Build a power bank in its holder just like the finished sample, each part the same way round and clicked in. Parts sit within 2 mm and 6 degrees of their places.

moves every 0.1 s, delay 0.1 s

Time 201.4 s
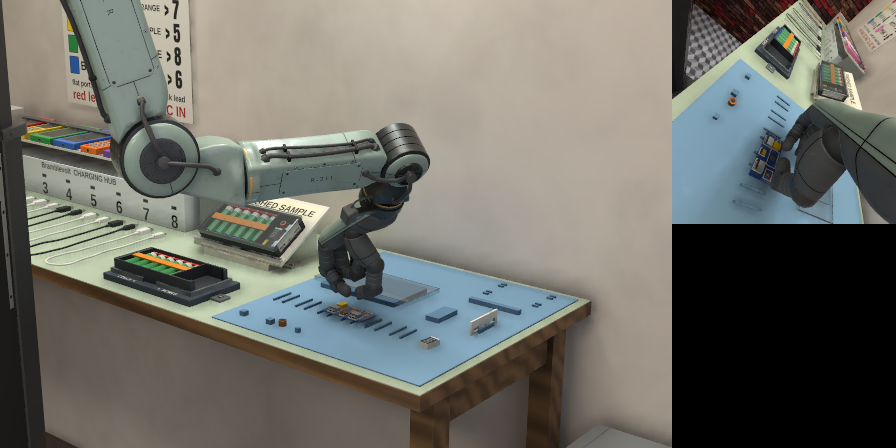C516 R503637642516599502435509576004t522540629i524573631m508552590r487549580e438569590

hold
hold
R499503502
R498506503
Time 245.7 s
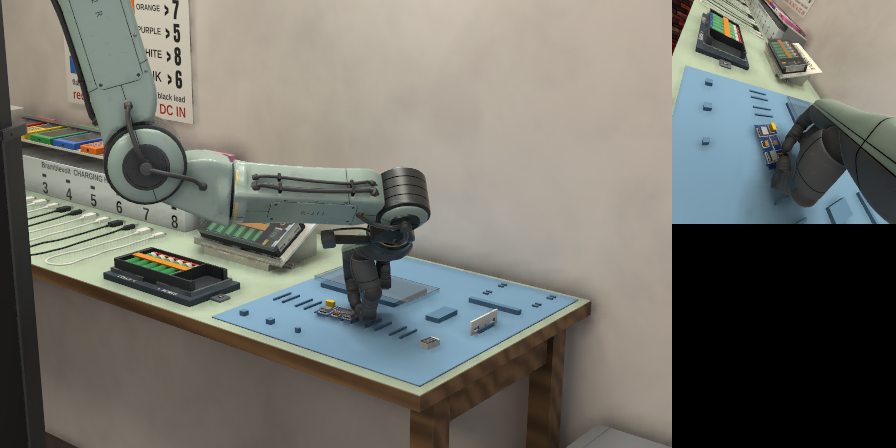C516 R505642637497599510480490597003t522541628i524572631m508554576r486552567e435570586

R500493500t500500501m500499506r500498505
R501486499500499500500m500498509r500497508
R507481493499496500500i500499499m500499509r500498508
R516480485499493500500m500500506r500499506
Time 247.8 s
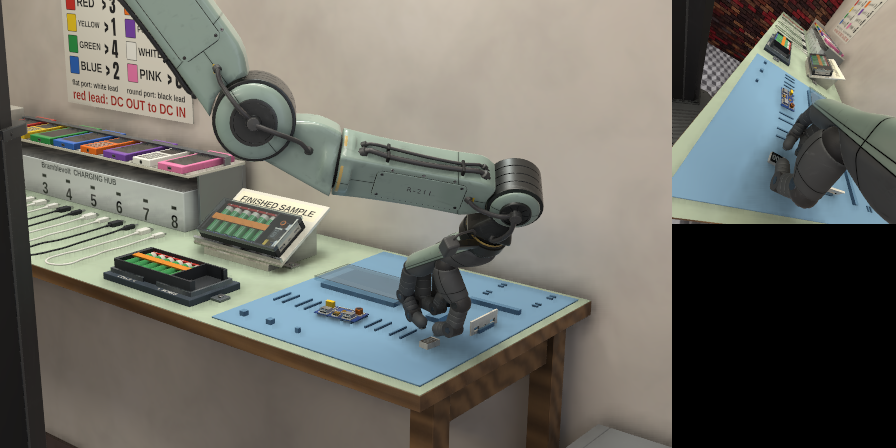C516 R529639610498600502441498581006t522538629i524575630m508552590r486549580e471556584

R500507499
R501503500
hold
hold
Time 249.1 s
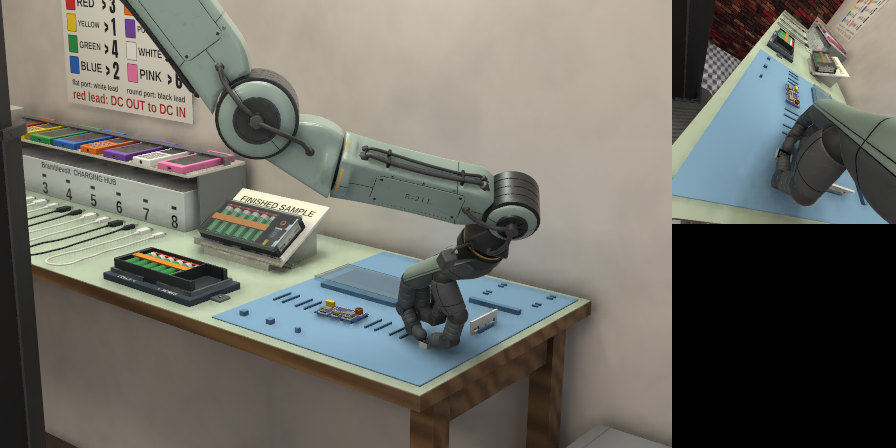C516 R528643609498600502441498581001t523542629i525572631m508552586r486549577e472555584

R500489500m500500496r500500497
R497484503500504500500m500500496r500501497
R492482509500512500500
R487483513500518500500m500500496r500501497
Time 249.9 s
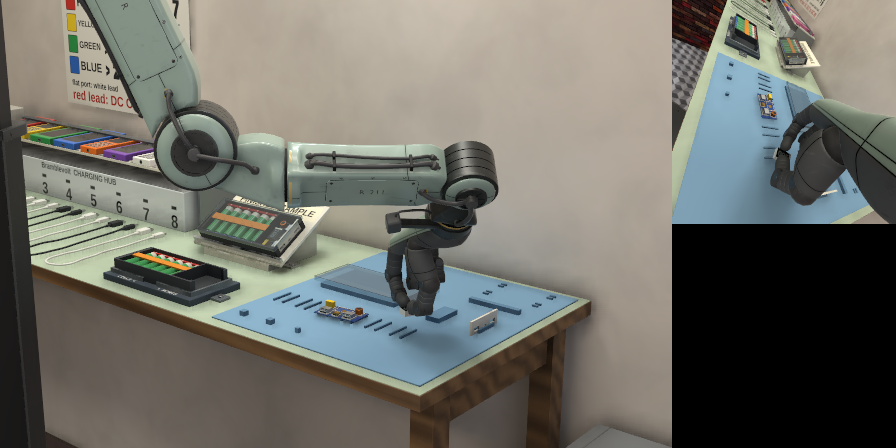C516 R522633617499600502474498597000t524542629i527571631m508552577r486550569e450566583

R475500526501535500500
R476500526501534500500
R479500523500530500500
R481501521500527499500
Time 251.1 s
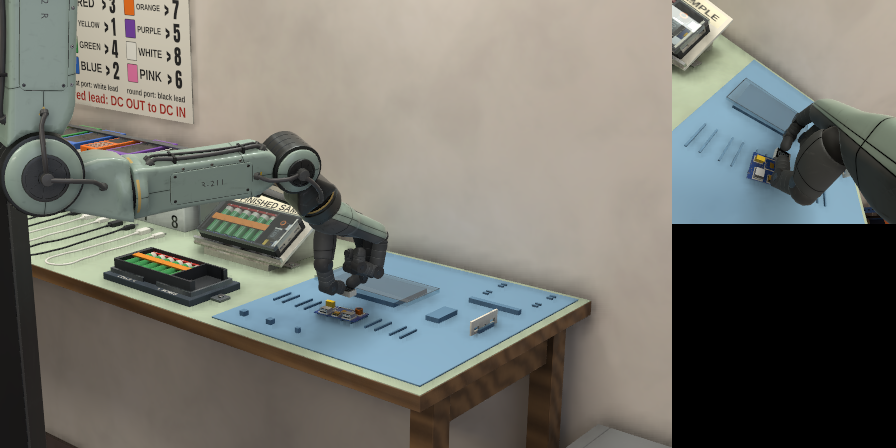C516 R500635641502600502574497567001t524542629i527571631m508553576r486551568e404571576

hold
hold
R499506497500492500500
R499512496500485500500
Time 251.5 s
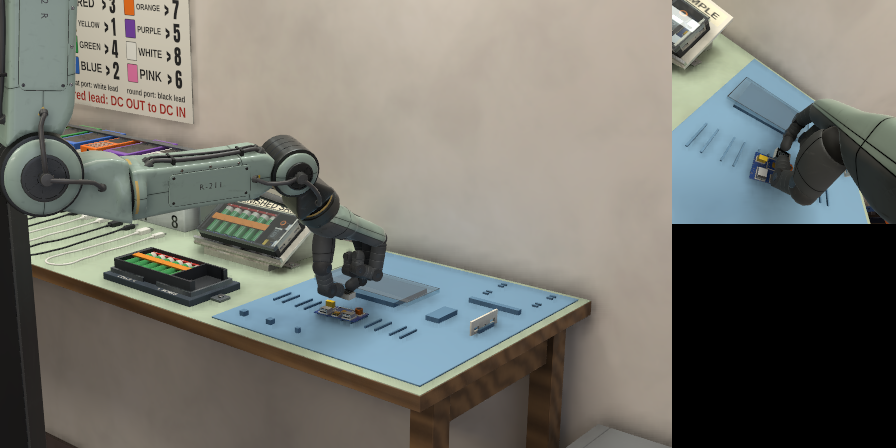C516 R499636641502600502573497568001t524542629i527571631m508553576r486551568e404571575

R500511497500489500500
R500508499
R500505500
R500503500
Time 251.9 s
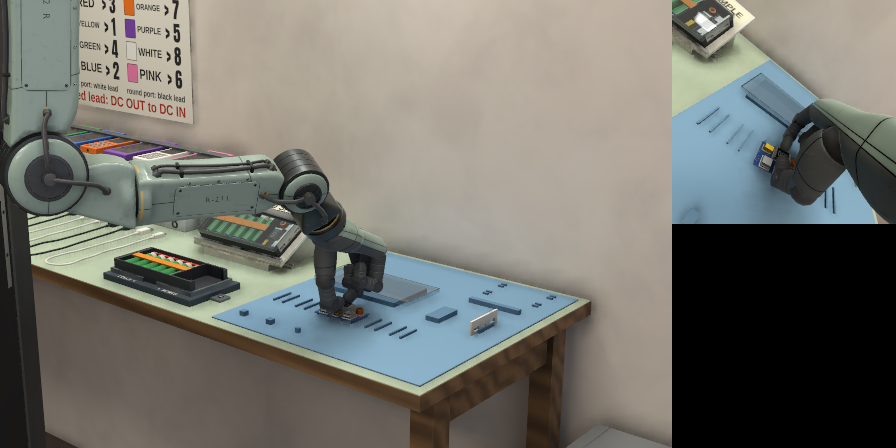C516 R499641640502600502563497577001t524542629i527571631m508553576r486551568e405572577

Rt502516492m500501499r500501499
hold
hold
R499504499t502517491i500483490
R499506499i501482489
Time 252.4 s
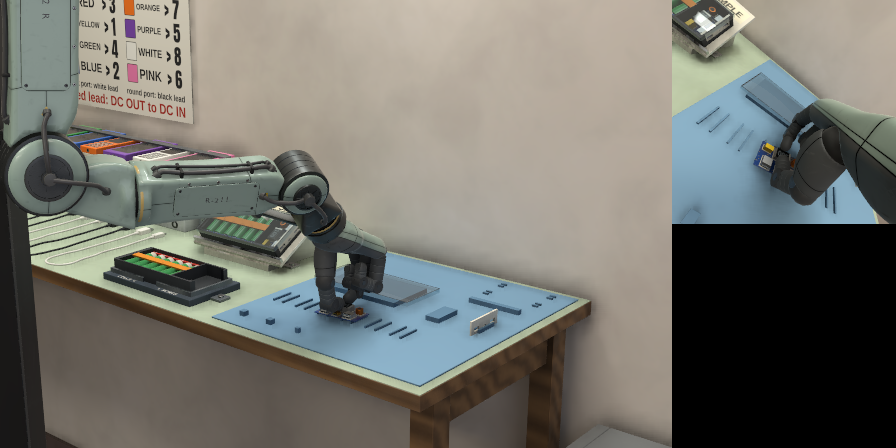C516 R499641640502600503564497577001t524542629i527571631m508554575r486552567e405572577

R498508499t502518490
R498511498
R497513497i503483490
R497515497t501519490
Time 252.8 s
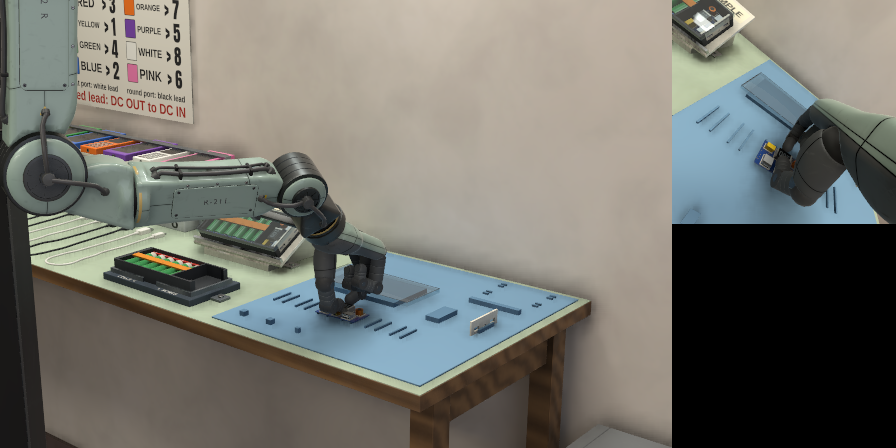C516 R499641640503600503564496577002t523541628i524571630m508554575r486552567e405571577

R496515498
R496513498t499518492i492484491
R497509499
R501504500
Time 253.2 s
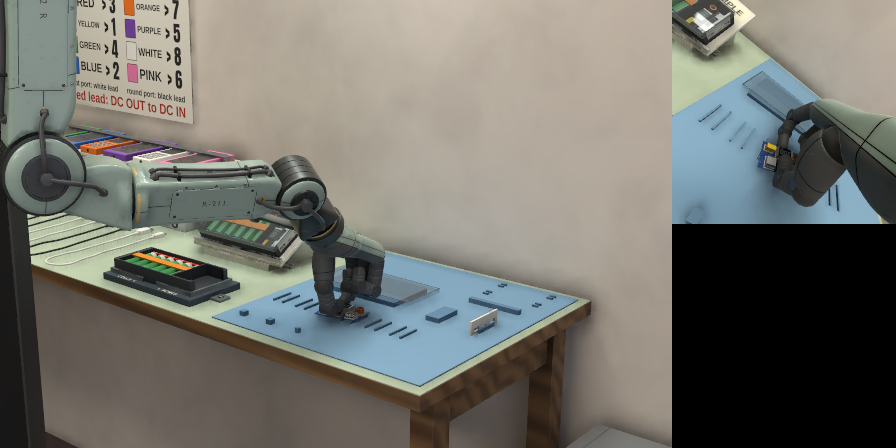C516 R499642639502600503564496577000t520544626i529573631m508554575r486552567e405571577

R503504501t506516494i502481490
R503504502
R502502503
R501500503
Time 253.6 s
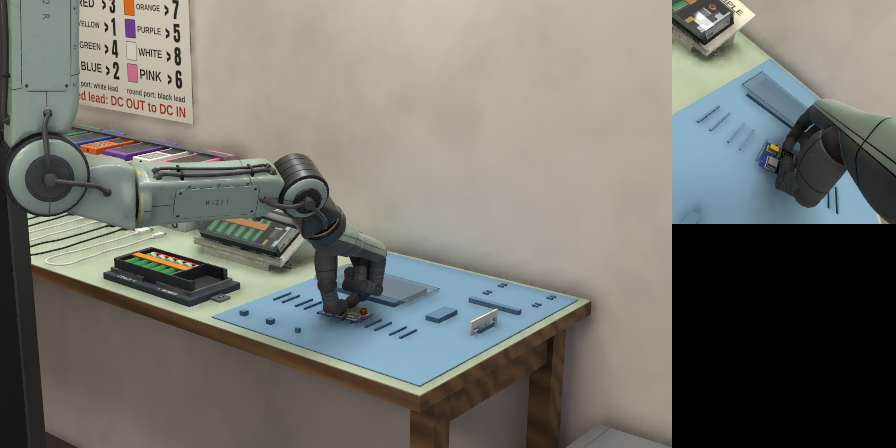C516 R499642640502600503564497577001t518543627i524572632m508554575r486552567e406572577

R501500502
hold
hold
hold
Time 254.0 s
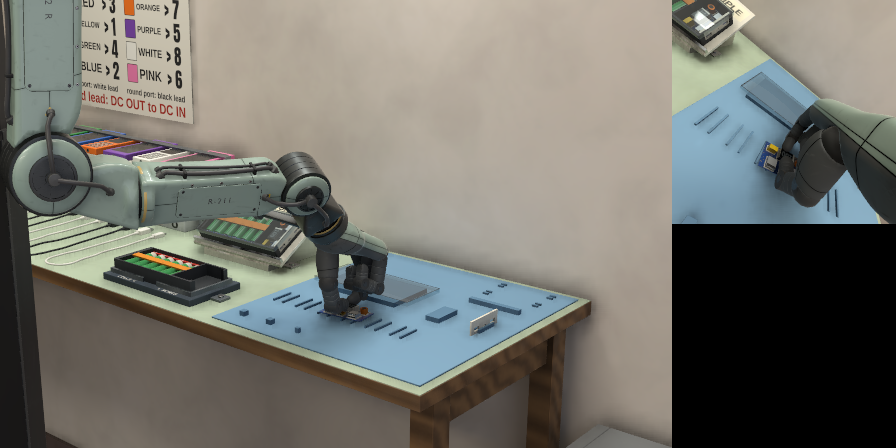C516 R500642641502600502564497577001t519543627i524572632m508554575r486552567e406572577

R500493500
R498484501500499500500t505517491
R491477505501494499500
R480475509502486498500
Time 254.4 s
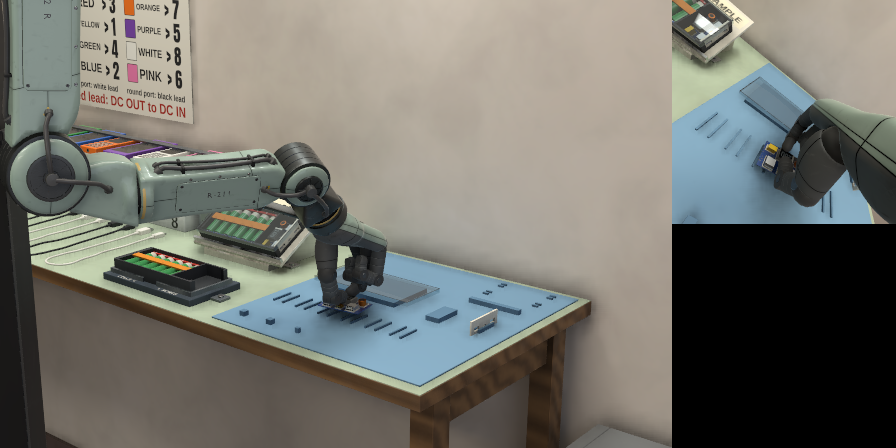C516 R499637641502600503562497578001t519542628i524572632m508554575r486552567e406572577

R466480514504476497500
R454488520506468497500
R448495523508464497500
R445499524508461498500
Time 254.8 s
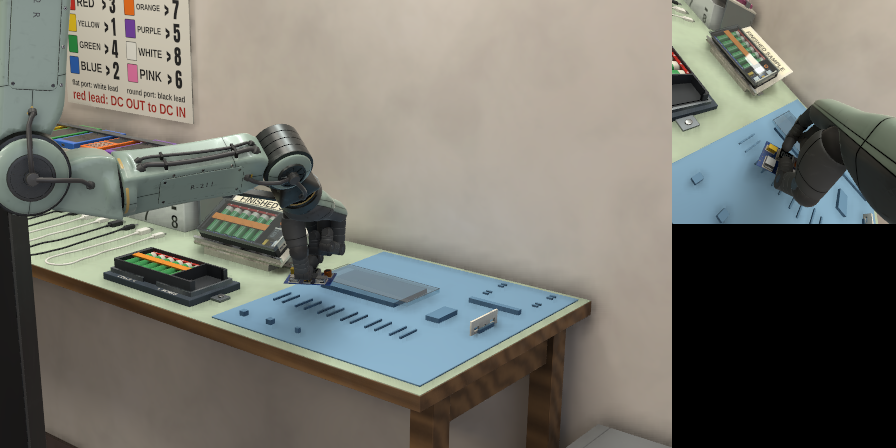C516 R483629649505599510527489596001t519542628i524572632m508554575r486552567e400571574

R446500524509461500500
R447500524509461502500
R449498524509462503500
R451496524509463504500
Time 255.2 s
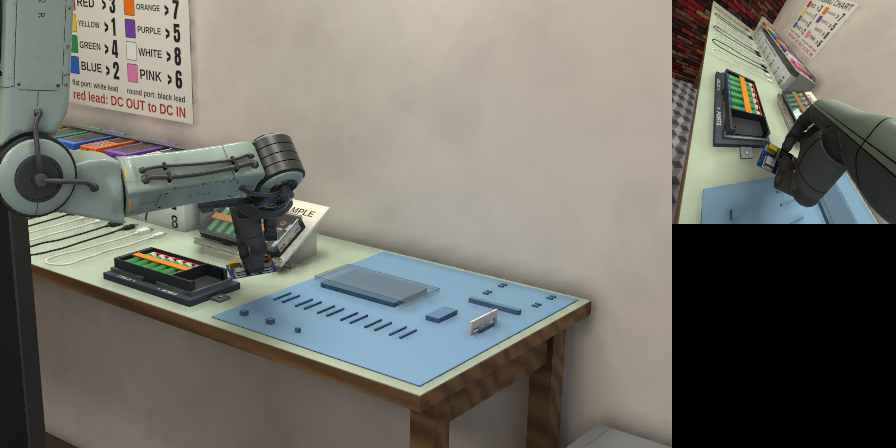C516 R459629659496597523470477593001t519542628i524572632m508554575r486552567e402571573

R458494521507468504500
R466494517505474504500
R478499510503484504500
R489505505502492503500
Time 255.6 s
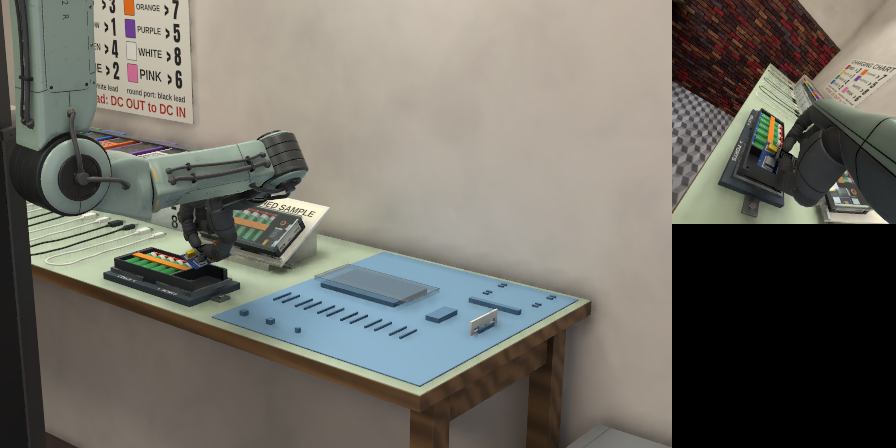C516 R441627668482595526435468569001t519542628i524572632m508554575r486552567e411572577

R496505502t503518490
hold
hold
hold
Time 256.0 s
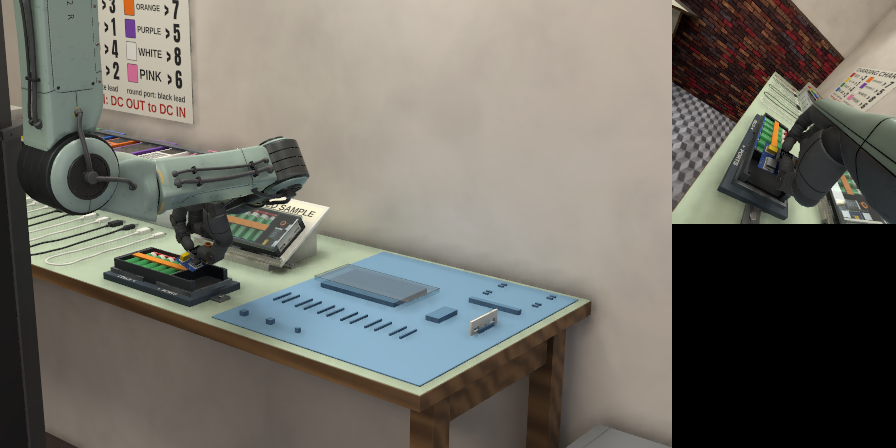C516 R439628669479594527433466566001t518543628i524572632m508554575r486552567e413572579

hold
hold
R498505499500500499500
R497509498
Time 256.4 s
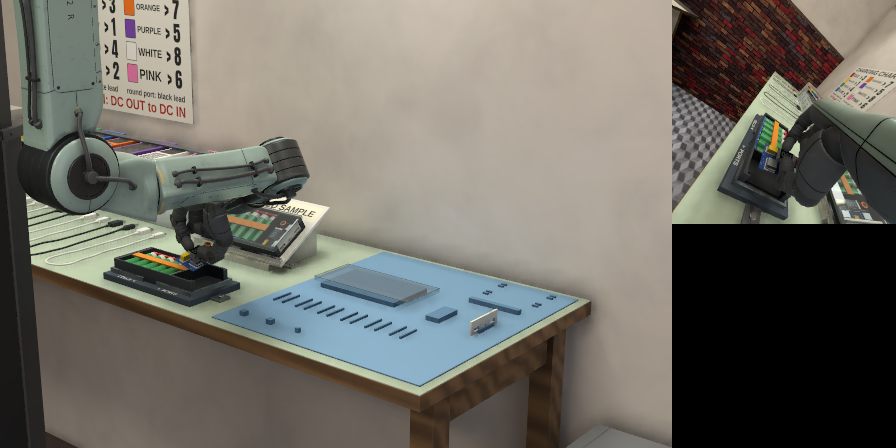C516 R439628669479594527433466566001t518543627i524572632m508554575r486552567e413572579

R498509498
R500506499501500500500
R499503498
R498502497500500501500
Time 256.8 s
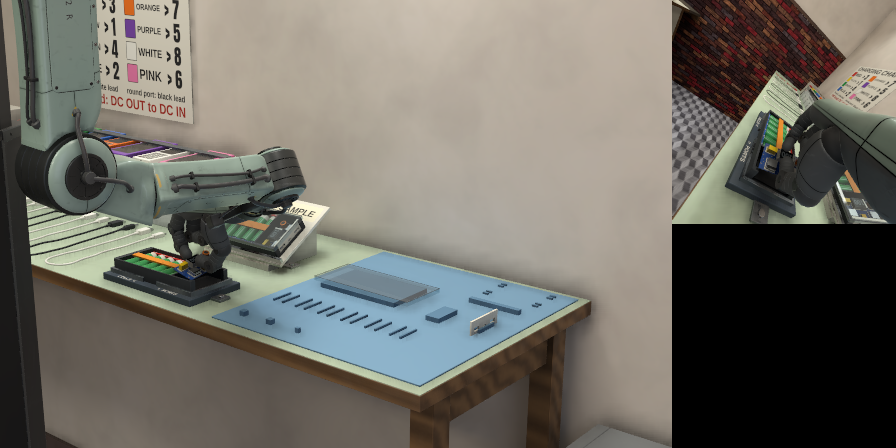C516 R438632668479594528433466566001t518543627i524572632m508554575r486552567e412572579

R499503498497500503500
R501504500495500504500
R503505501495500504500
R503505501496500503500
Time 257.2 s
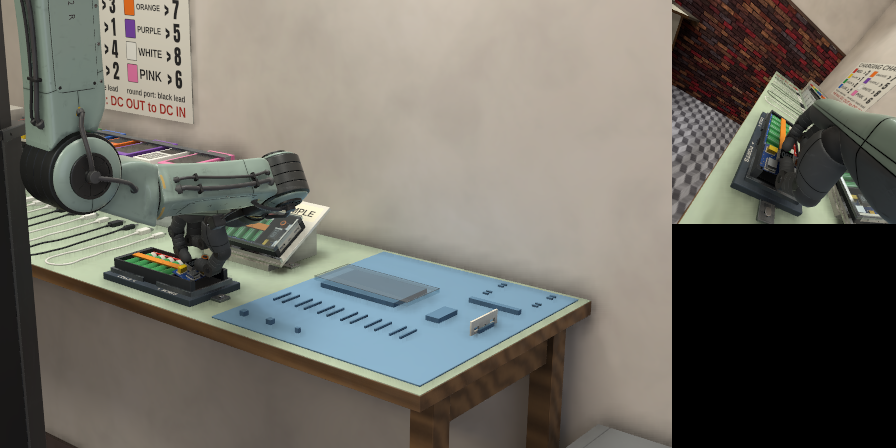C516 R438633667475594523435466568001t518543627i524572632m508554575r486552567e414572580

R503505500497500501500
R501506500498500500500
R500506501498500500500
R500504501499500499500
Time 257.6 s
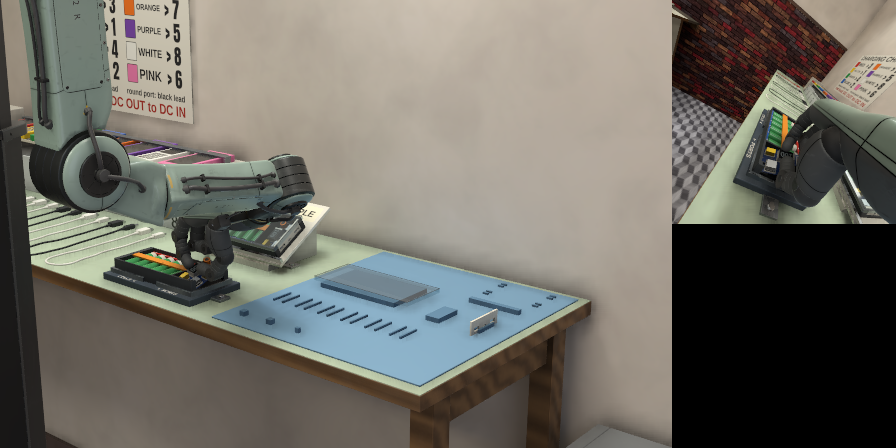C516 R439635667474595519435468569000t518544627i524573633m508554575r486552567e416572582

R500504501499500499500t504515492i504480487
hold
hold
R500500500500500500500
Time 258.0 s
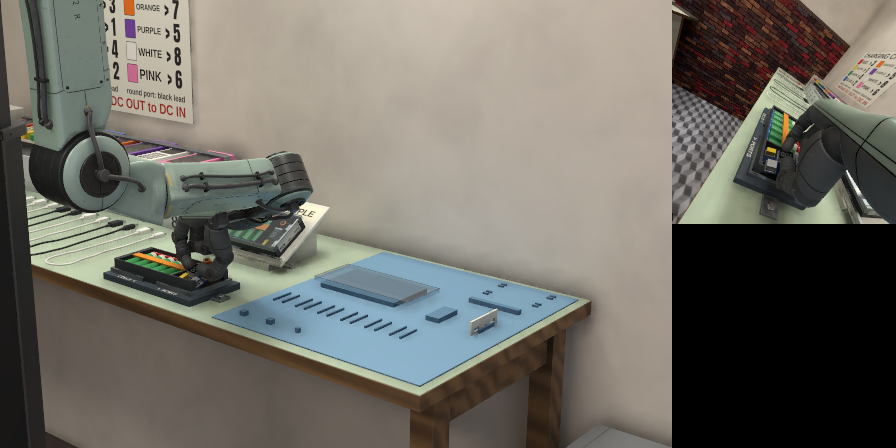C516 R439636667475595518435470569000t518544626i524573633m508554575r486552567e416572582

hold
hold
hold
R500500500500500500500
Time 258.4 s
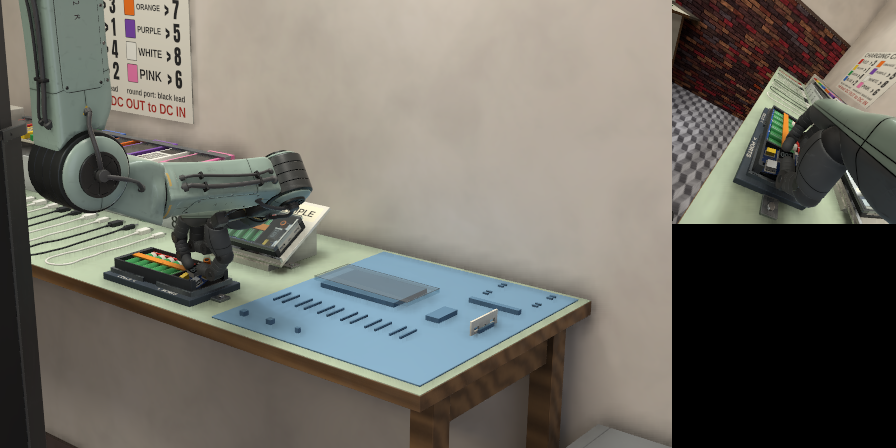C516 R439636667476595518435470570000t518544627i524572633m508554575r486552567e416572582

hold
hold
hold
Rt503515493i504481487
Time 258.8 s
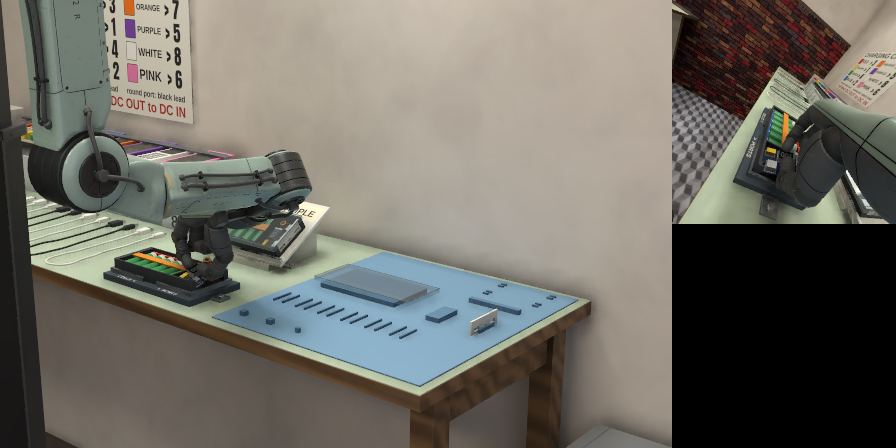C516 R439635667476595518435470570000t518544627i524572633m508554575r486552567e415572582

Rt501507497i502490495
Rt499500500i499500500
Rt499499500i498501500
Ri499501500
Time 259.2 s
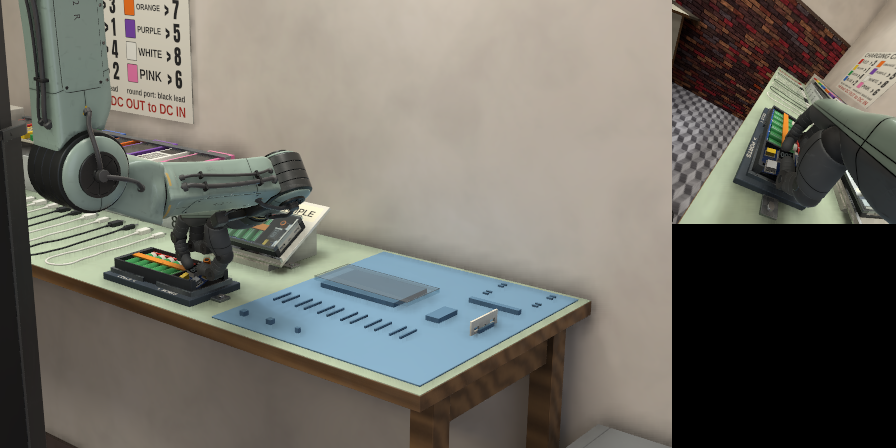C516 R439635667476595518435470570001t517544627i524573633m508554575r486552567e415572582

Rt500498500i500502500
Rt500497500i500502500
Rt501498500i500503499m500500501r500499501
Rt503498501i500501499m500499507r500498506
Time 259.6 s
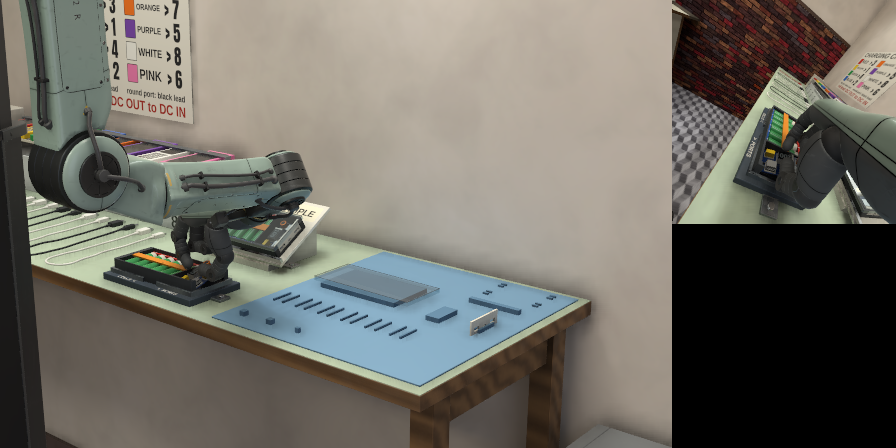C516 R439636667476595518435470570004t517541627i524575633m508554575r486552567e416572582

Rt504498502i500499499m500498509r500497508
Ri500498499m500498509r500498508
Rt502499501m500500506r500499506
R500501500500500501500
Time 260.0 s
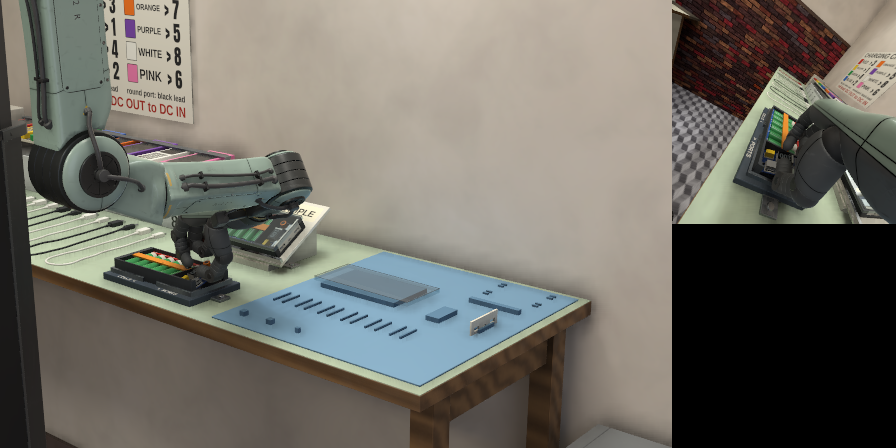C516 R439635667476595518435470570004t521540628i524574631m508552585r486548576e416572582

R500499500
R500494500
R499489501497500496500m500500501
R498486502492500489500
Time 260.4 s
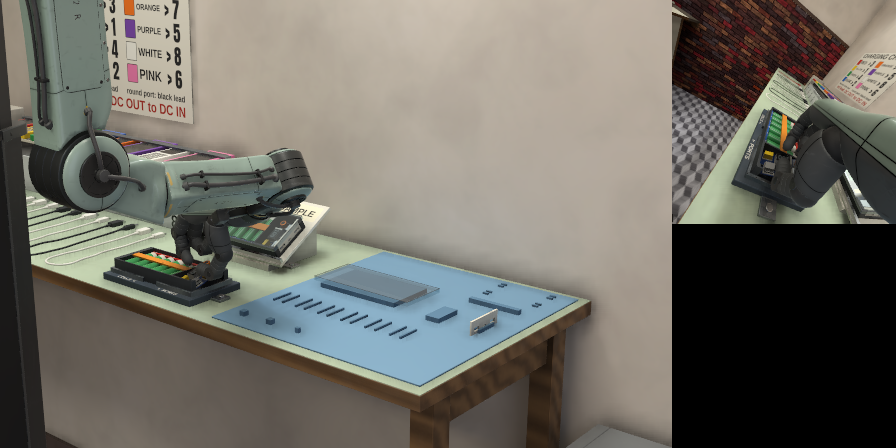C516 R439634667476595517435471570005t522539629i524574631m508552588r486548579e416572582

R496486502489500484500m500500502r500500501
R496487502488501483500
R498490502491501488500
hold
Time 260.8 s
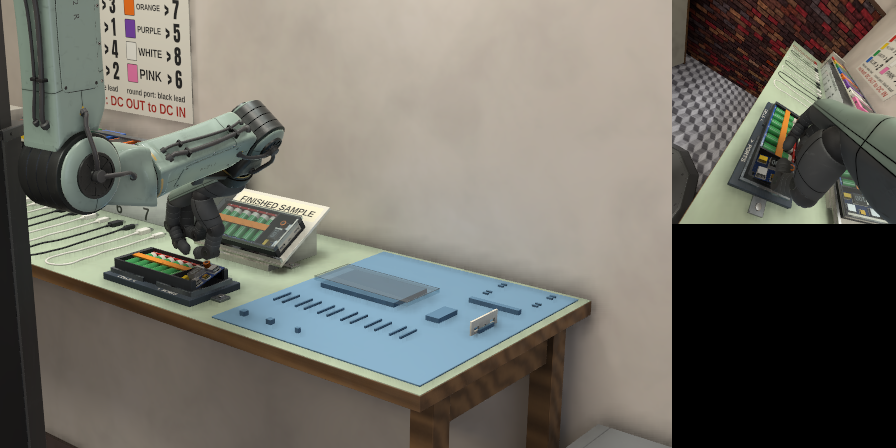C516 R438628668498600501432498573005t522539629i524574631m508552589r486548579e413572579

R501499500500500499500
hold
hold
hold
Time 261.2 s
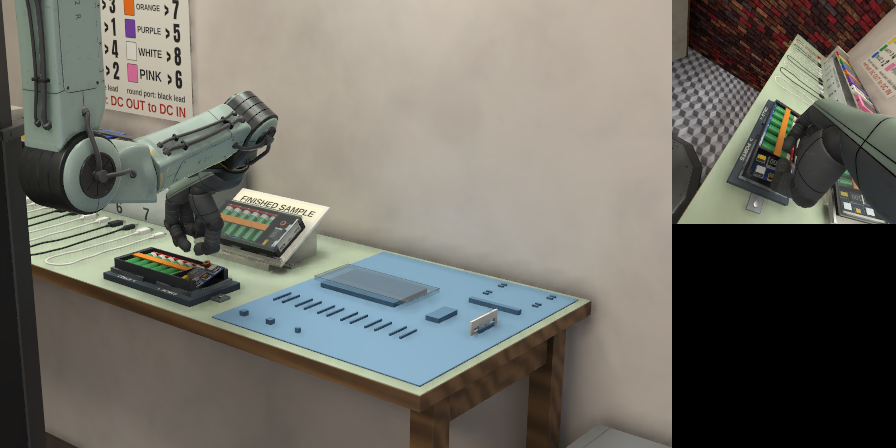C516 R439628668500600500432500573005t522539629i524574631m508552589r486548580e413572579

hold
R499501500
hold
hold
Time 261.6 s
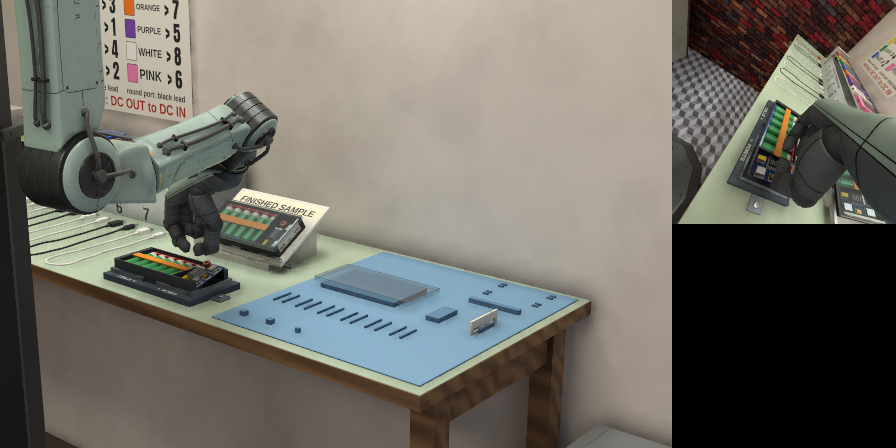C516 R438628668500600500432500573005t522539629i524574631m508552589r486548580e413572579

R500500500
Rt501499502i500502503m500500501
Rt501489512i499513513m499502515
Rt500473519i501531519m498514540
Rt501461516i505542513m499547554
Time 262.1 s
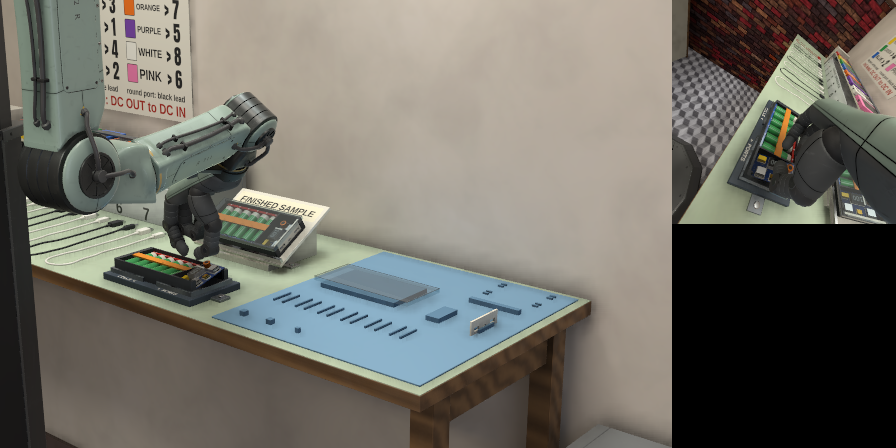C516 R438628668500600500432500573017t523532637i523584642m508552600r486548580e413572579

Rt499466507i507530504m501561540
Rt498477500i506514500m502554517
Rt497489498i503507498m501530502
Rt498494499
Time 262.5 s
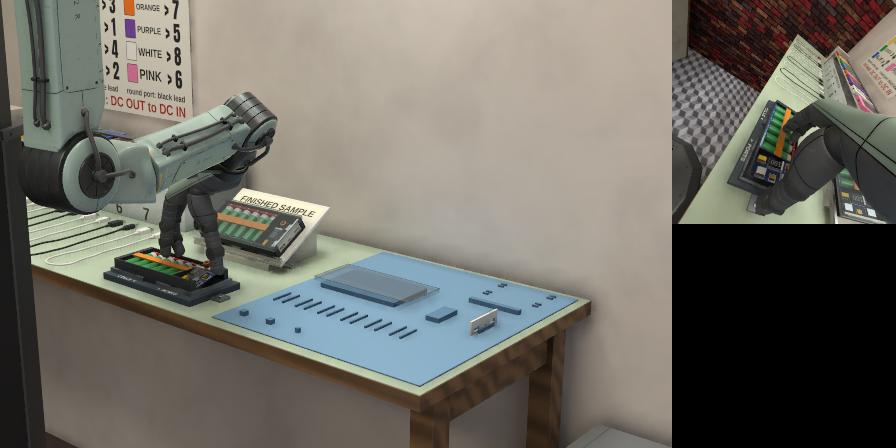C516 R438628668500600500432500573110t521491648i530622650m508618650r486548580e413572579

hold
Rm500502500
R501497499t500508501i501500499m500496500
R502492498500499500500t500512501i501497499m500492500
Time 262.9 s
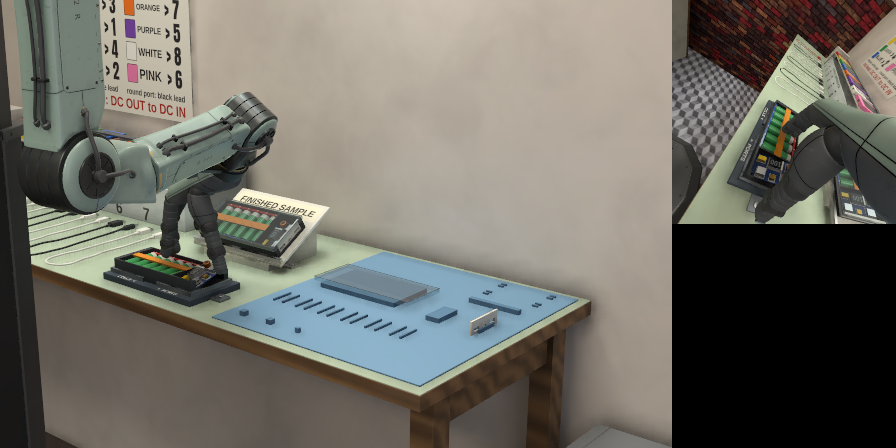C516 R438628668500600500432500573115t520488648i530620651m508625650r486548580e413572579

R508490494500497500500t500513501i501494499m500489500
R517492488500495500500t500505500i500494498m500489500
R522498483499494500500t500504500i500493499m500495500
R522506483499494500500t500503500i500497500m500495500
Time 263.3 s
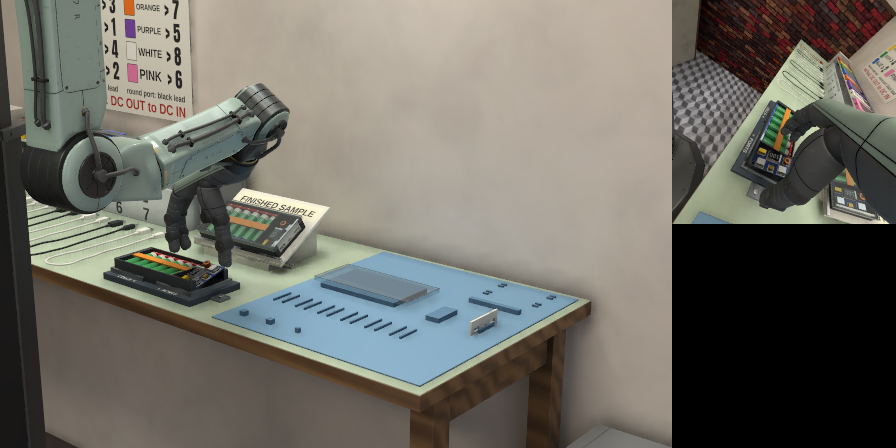C516 R443624664500600501428500569092t520501649i531612650m508612650r486548580e414572580

R517512488499495500500m500498500
R508513494499497500500t500509500i500496500m500495500r500500498
R502511498t499500500i500499500m501500500r501500500
Rt500499500i500499500m500499500r500500501
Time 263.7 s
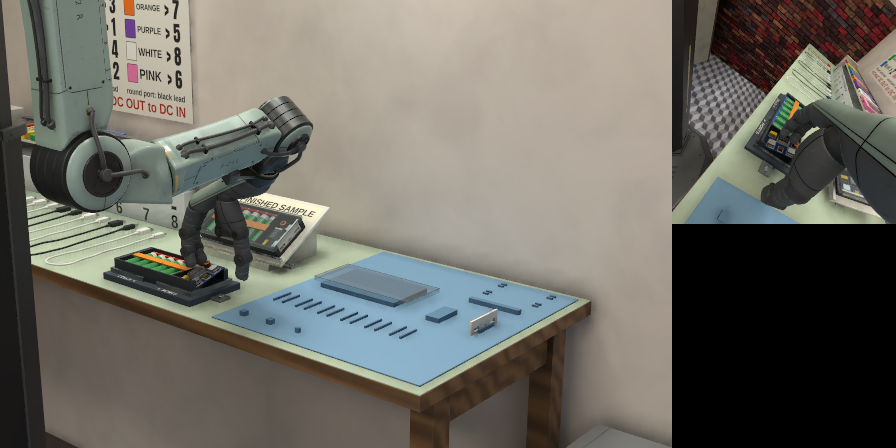C516 R449629659500600500424500565081t520507649i531607650m508608650r486548579e416572582

Ri500501500
Rm500501501
hold
R501502501
R501503502
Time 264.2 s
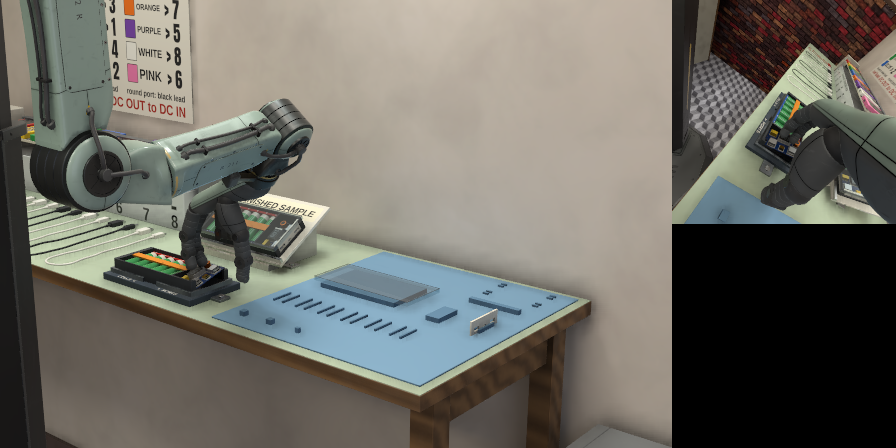C516 R449629659500600500424500565084t520505649i531608650m508608650r486548580e416572582

R502505502
R502506501
R501506501m499502501
R500506500
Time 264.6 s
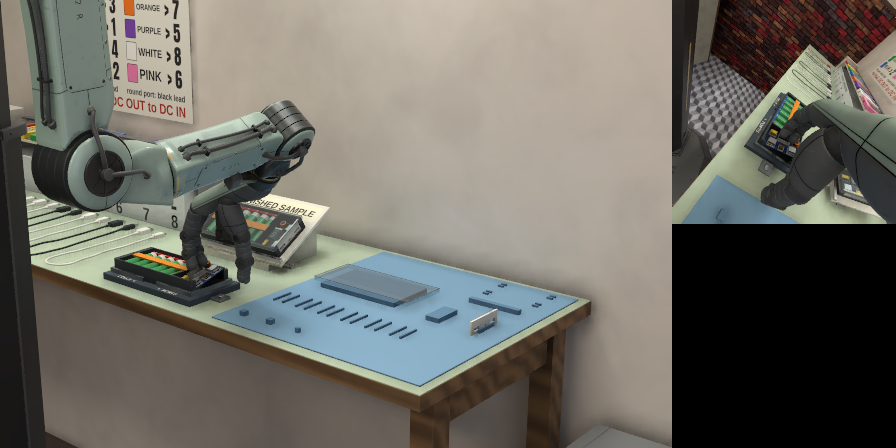C516 R449630660499600501423498564084t520505649i531608650m509608649r486548580e417572583

R500505499m498502502
R499505498
R498504498
R499503499m499503502
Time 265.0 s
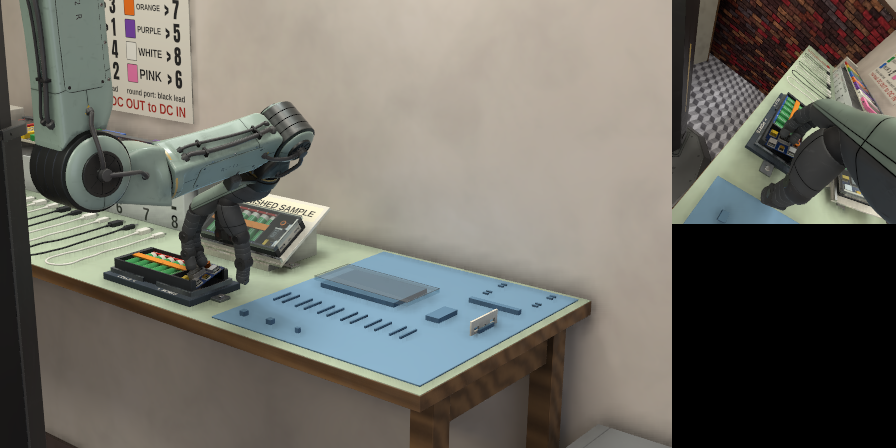C516 R449630659499600502423498564084t520505649i531608650m508607649r486548580e416572582

R500502499
hold
Rm501503501
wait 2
R498504501
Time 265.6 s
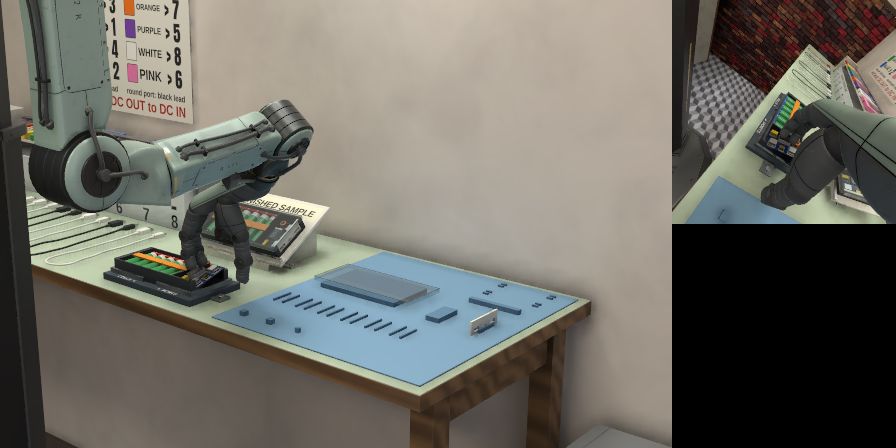C516 R449629659499600501424499565084t520505649i531608650m507608650r486548580e416572582

R497504502
R496504502
R496504502m501504501
R496504500m501506501
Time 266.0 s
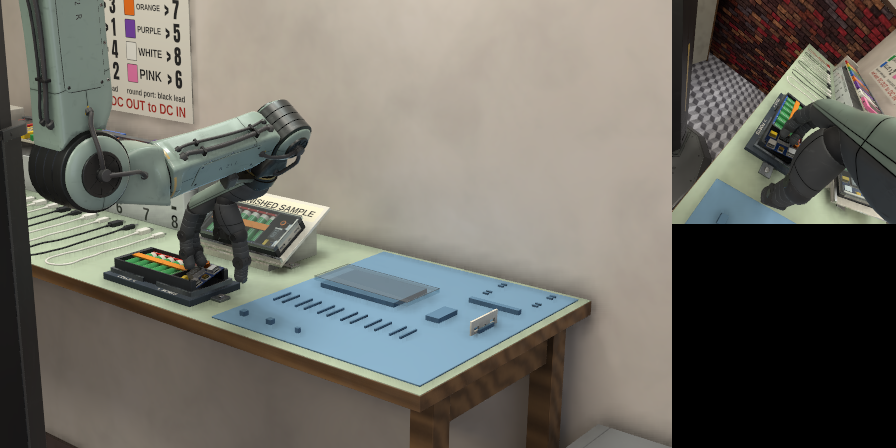C516 R448629660499600501424499565083t520505649i531608650m508605650r486548580e416572582

R497505498m501508501
R496505496
R496505496m501509501
R497505497m501506500
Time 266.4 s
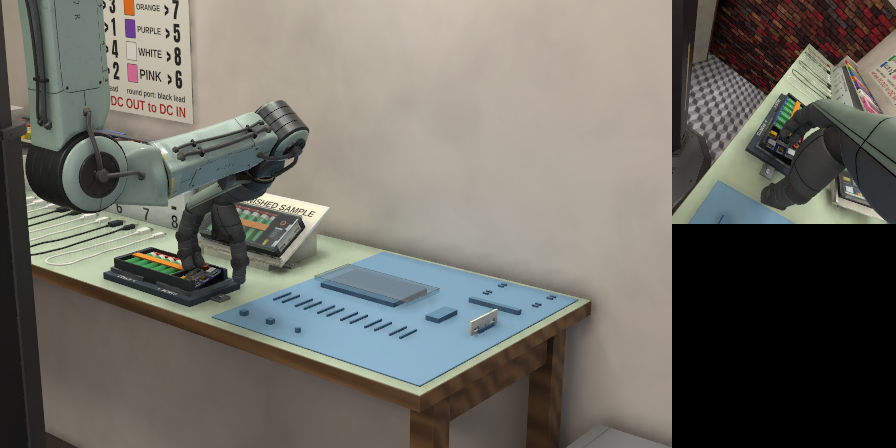C516 R447630659499600501424499565085t520505649i531608650m509610651r486548580e415572581

Rm500498499
Rm499496499
Rm499496500
hold
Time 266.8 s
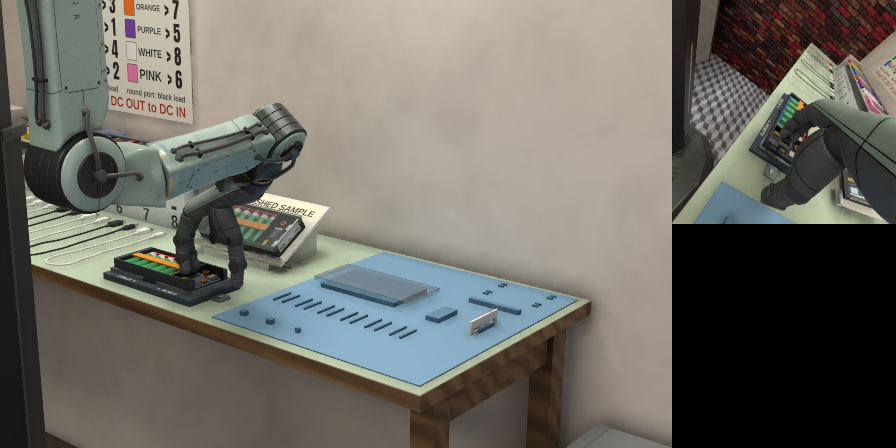C516 R447631659500600500424500565085t520505649i531608650m508610650r486548580e415572581

Rm500499500
hold
R501499501
hold
hold
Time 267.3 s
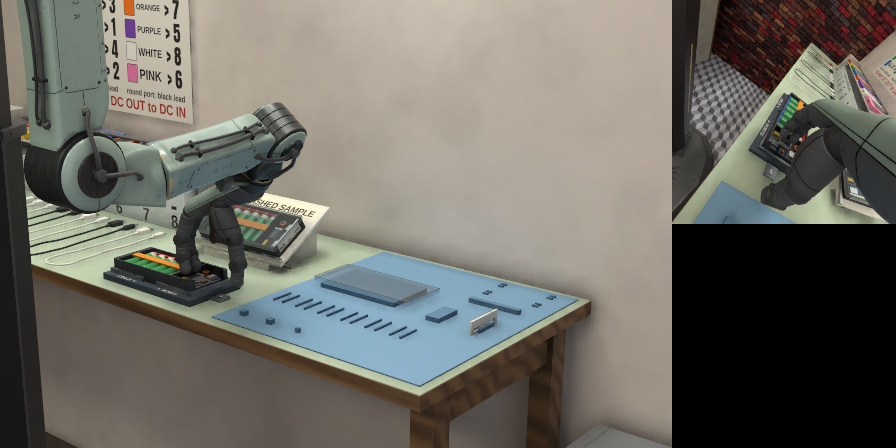C516 R447631659500600500424500565084t520505649i531608650m508608650r486548580e415572581

hold
R503502500
R506503501
R506506502
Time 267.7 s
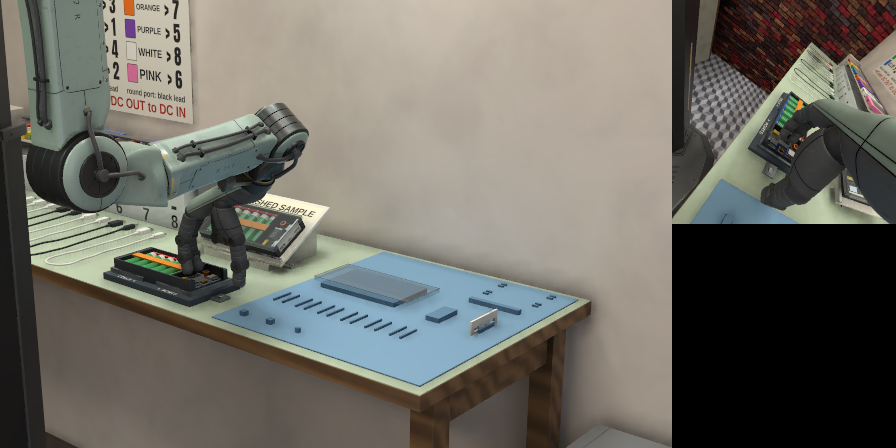C516 R448631659500600500424500565084t520505649i531608650m508608650r486548580e415572581

R503509501
R501510500
R501511500
R500510500
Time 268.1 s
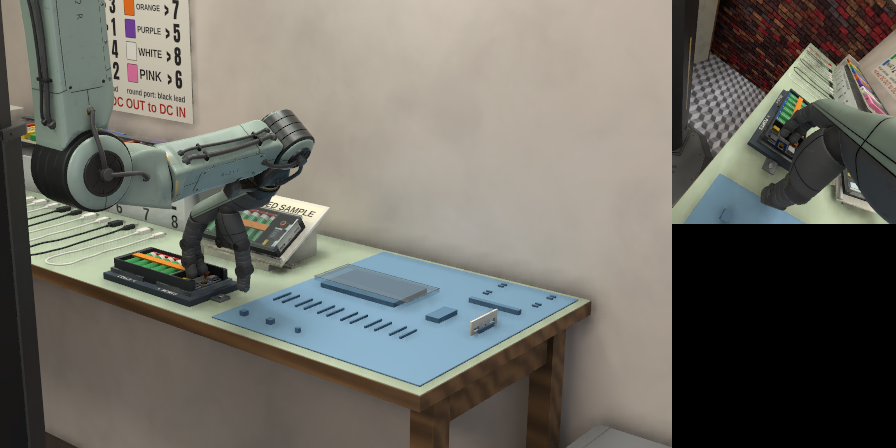C516 R449633659499600501423498564084t520505649i531608650m508608649r486548580e416572582

R500510500
hold
Rm499501502
R500508500i499497501m499498502
